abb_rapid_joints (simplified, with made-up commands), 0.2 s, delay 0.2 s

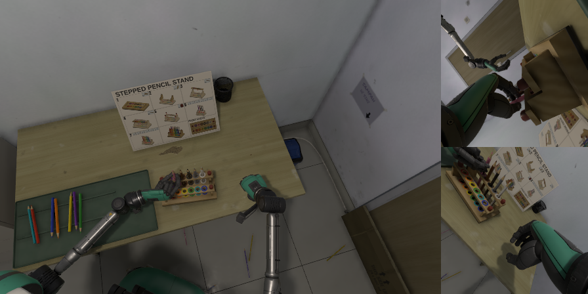R joints 48 36 -35 77 65 -66 -37, 607 -219 899, 10 -7 -99, 62 78 1, 24, tips 15 27 124, 21 66 125, 4 66 126, -13 67 122, -28 69 110. L joints 6 15 -17 91 -72 27 -1, 566 77 880, 99 -11 -2, 11 99 -3, 5, tips 15 -36 124, 24 -57 125, 6 -57 126, -10 -43 56, -22 -42 51. Torso joints 295. Base. Camera 271 -228 1937, 41 16 -90, 37 -93 1
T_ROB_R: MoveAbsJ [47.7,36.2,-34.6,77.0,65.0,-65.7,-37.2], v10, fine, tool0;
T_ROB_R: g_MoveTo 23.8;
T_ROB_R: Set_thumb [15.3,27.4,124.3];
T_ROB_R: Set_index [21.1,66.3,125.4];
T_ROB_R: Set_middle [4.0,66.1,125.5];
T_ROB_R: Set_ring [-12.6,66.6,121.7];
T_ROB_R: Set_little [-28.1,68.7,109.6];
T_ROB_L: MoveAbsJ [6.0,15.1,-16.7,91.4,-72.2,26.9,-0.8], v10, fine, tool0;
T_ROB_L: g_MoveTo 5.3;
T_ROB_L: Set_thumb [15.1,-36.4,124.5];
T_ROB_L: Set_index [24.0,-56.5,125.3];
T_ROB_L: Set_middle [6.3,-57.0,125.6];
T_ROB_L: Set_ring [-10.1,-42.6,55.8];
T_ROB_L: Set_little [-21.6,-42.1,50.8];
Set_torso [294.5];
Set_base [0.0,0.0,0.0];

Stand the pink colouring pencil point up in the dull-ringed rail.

T_ROB_R: g_MoveTo 24.0;
T_ROB_R: Set_thumb [15.6,27.5,124.2];
T_ROB_R: Set_index [21.2,66.4,125.4];
T_ROB_R: Set_ring [-12.5,65.8,121.8];
T_ROB_R: Set_little [-28.0,68.8,109.6];
T_ROB_L: MoveAbsJ [6.0,14.8,-16.6,90.9,-72.0,27.1,-1.3], v10, fine, tool0;
T_ROB_L: g_MoveTo 0.0;
T_ROB_L: Set_thumb [16.0,-45.8,121.6];
T_ROB_L: Set_index [23.0,-51.8,123.6];
T_ROB_L: Set_middle [6.0,-52.5,123.7];
T_ROB_L: Set_ring [-10.6,-42.2,56.3];
T_ROB_L: Set_little [-20.9,-41.3,51.4];
